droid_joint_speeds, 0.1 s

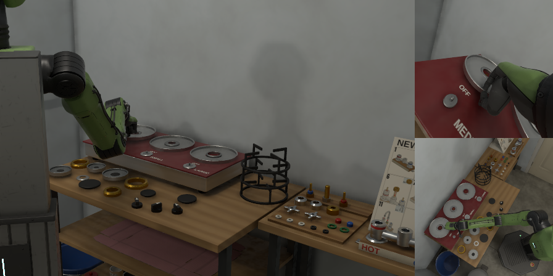R joints 30 20 74 -60 24, 668 -368 882, 18 -8 -98, 88 -44 19, 0, tips 18 39 107, 19 53 108, 7 45 63, -10 43 56. Torso joints 726. Base. Camera -1448 -229 1559, 93 -21 -30, -21 -98 2

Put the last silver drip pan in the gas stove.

[0.00, 0.00, 0.00, 0.00, 0.00, 1.00, -0.010, -0.102, 0.051, -0.020, 0.098, 0.050, 0.000, 0.000, 0.000, 0.000, 0.000, 0.000, 0.000, 0.000, 0.000, 0.00]
